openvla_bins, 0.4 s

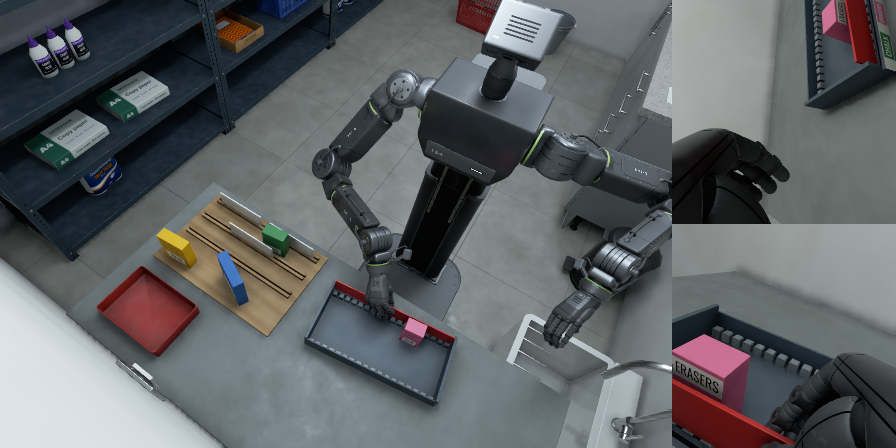R 150 233 1122, 38 68 63, -33 73 -60, 0, tips 13 31 104, 19 44 105, 4 43 105, -11 41 103, -23 40 91. L 530 257 961, 9 89 45, 94 -22 25, 65, tips 12 0 105, 18 -78 105, 3 -78 106, -10 -78 102, -23 -79 90. Base. Camera 1121, 6 -56 -83

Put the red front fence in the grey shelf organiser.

129 126 133 127 130 127 1 128 128 128 128 128 128 128 128 128 128 128 128 128 128 128 128 128 128 128 128 128 205 128 128 128 128 128 128 128 128 128 128 128 128 128 128 128 128 128 128
